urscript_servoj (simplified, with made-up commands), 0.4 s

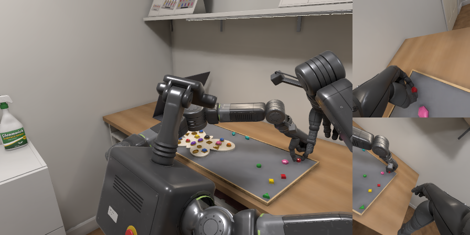R joints 151 60 -68 110 -80 112 -128, 436 -276 244, 0 0 -100, 100 0 0, 96, tips 15 -12 123, 21 106 124, 4 106 125, -13 107 122, -28 104 102. L joints 125 0 -92 57 87 -61 26, 690 -115 25, 0 0 -100, -82 58 0, 7, tips 15 -31 124, 15 -62 125, 7 -43 73, -10 -40 66, -21 -39 59. Torso joints 70. Base. Camera -215 -515 561, 58 73 -36, 77 -63 -6
right: servoj([2.6331, 1.0466, -1.1898, 1.9186, -1.4016, 1.9543, -2.2344])
right: rq_move(0)
right: set_thumb([0.015, -0.012, 0.123])
right: set_index([0.021, 0.106, 0.124])
right: set_middle([0.004, 0.106, 0.125])
right: set_ring([-0.013, 0.107, 0.122])
right: set_little([-0.028, 0.104, 0.102])
left: servoj([2.1760, -0.0005, -1.6099, 1.0015, 1.5156, -1.0658, 0.4519])
left: rq_move(237)
left: set_thumb([0.015, -0.031, 0.124])
left: set_index([0.015, -0.062, 0.125])
left: set_middle([0.007, -0.043, 0.073])
left: set_ring([-0.010, -0.040, 0.066])
left: set_little([-0.021, -0.039, 0.059])
set_torso([0.070])
set_base([0.000, 0.000, 0.0000])

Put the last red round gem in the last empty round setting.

left: servoj([2.1702, -0.0013, -1.6112, 1.0004, 1.5123, -1.0620, 0.4517])
left: rq_move(255)
left: set_thumb([0.016, -0.035, 0.123])
left: set_index([0.016, -0.057, 0.124])
left: set_middle([0.006, -0.044, 0.071])
left: set_ring([-0.010, -0.040, 0.063])
left: set_little([-0.021, -0.039, 0.057])
